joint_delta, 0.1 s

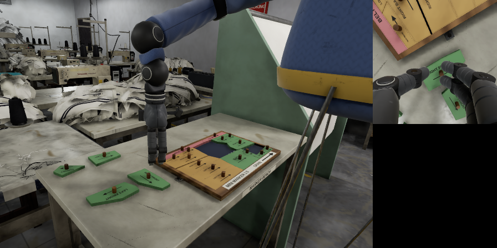R joints 80 15 -112 112 -71 -17 42, 538 49 79, -1 0 -100, -81 58 0, 20, tips 0 -22 176, 15 21 178, -15 21 178. Torso joints 902. Base. Camera 47 505 427, 59 -73 -33, -76 -64 5

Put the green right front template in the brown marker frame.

R506466481475524505541501t500500500i500500500m500500500 T499 B500500500
